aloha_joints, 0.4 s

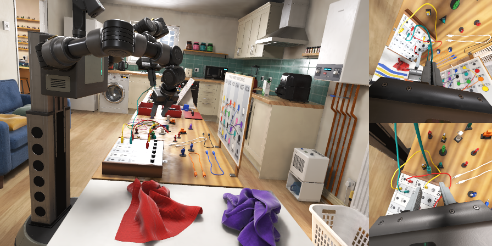R joints 105 29 -108 91 -66 40 26, 505 -154 978, -33 38 -87, 75 66 0, 44. L joints 122 4 -93 110 -64 8 153, 455 -73 1104, 27 -32 -91, 77 64 0, 3. Torso joints 704. Base. Camera 716 -1257 1215, -8 97 -23, 99 10 10
[2.133, 0.062, -1.628, 1.922, -1.125, 0.135, 2.672, 0.02, 1.832, 0.512, -1.888, 1.593, -1.153, 0.706, 0.453, 0.40, 0.704, 0.000, 0.000, 0.000]

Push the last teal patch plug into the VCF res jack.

[2.133, 0.062, -1.628, 1.922, -1.125, 0.135, 2.673, 0.00, 1.827, 0.504, -1.881, 1.581, -1.151, 0.702, 0.471, 0.40, 0.704, 0.000, 0.000, 0.000]
